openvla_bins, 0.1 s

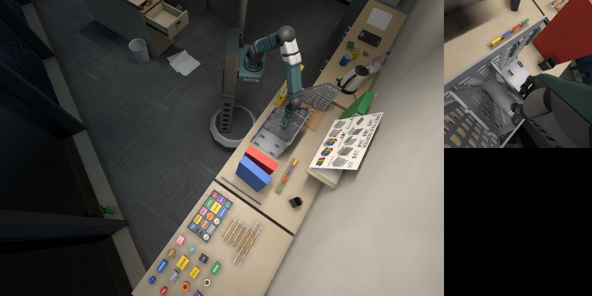R 459 -213 1440, 27 -21 94, -42 86 31, 13, tips 17 47 122, 23 74 99, 4 76 105. Base. Camera 2286, 3 -36 -93

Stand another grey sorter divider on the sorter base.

128 128 128 128 128 128 41 128 128 128 128 128 128 128 127 128 128 128 128
